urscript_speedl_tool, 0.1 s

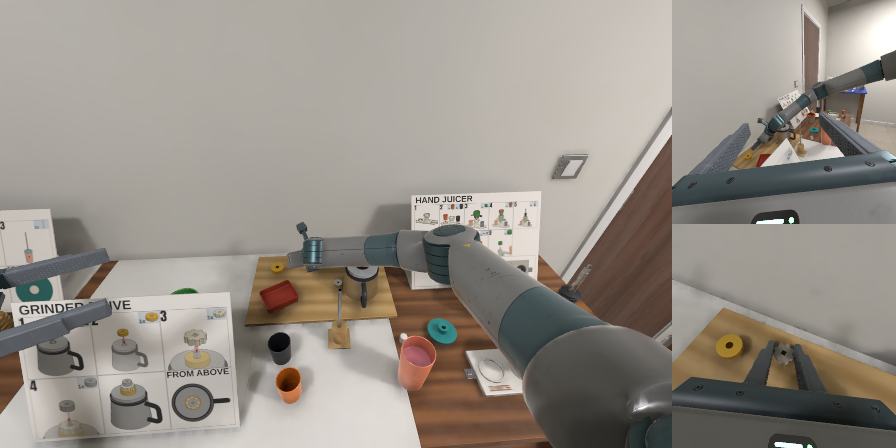R -110 695 730, -23 72 65, 94 0 33, 36. L -354 326 297, 82 9 56, 57 -7 -82, 128. Base. Camera 727, 0 59 80, 100 0 0

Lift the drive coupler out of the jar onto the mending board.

speedl(in_tool([0.000, 0.000, 0.000, 0.00, 0.00, 0.00]), a=5) # right
rq_move(156) # right
speedl(in_tool([0.000, 0.000, 0.000, 0.00, 0.00, 0.00]), a=5) # left
rq_move(0) # left
set_base([0.000, 0.000, 0.00])
